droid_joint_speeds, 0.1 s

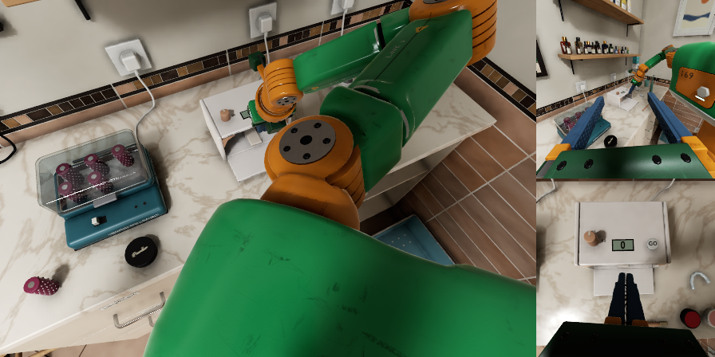R joints 68 121 -103 132 -134 51 83, 217 -433 921, 28 -32 -91, -78 -62 -2, 2. L joints 40 39 -12 85 131 -94 125, 347 82 1152, -16 -98 -7, -98 15 13, 80. Torso joints 849. Camera 73 -62 1399, 16 -45 -88, -94 -33 0

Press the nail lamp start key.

[-0.05, -0.05, 0.61, -0.46, 0.84, 0.43, -0.31, 1.00, 0.01, 0.00, 0.00, -0.02, 0.00, -0.01, -0.01, 0.00, 0.000]
